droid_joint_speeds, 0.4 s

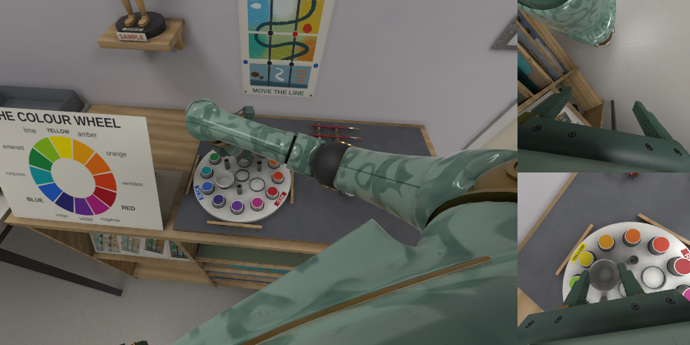R joints 46 15 -48 76 67 -139 -14, 519 -221 891, 10 -45 -89, -98 -20 0, 51. L joints -24 14 -5 108 36 -86 43, 223 275 705, 10 -2 -99, -16 99 -4, 110. Torso joints 401. Base. Head -30 55. Camera 108 -36 1427, 50 -29 -82, -50 -87 0

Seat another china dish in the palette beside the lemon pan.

[0.00, 0.00, -0.03, -0.03, -0.05, 0.08, -0.04, 0.63, 0.00, 0.00, 0.00, 0.00, 0.00, 0.00, 0.00, 0.00, 0.000, 0.000, 0.000, 0.000, 0.00, 0.00]
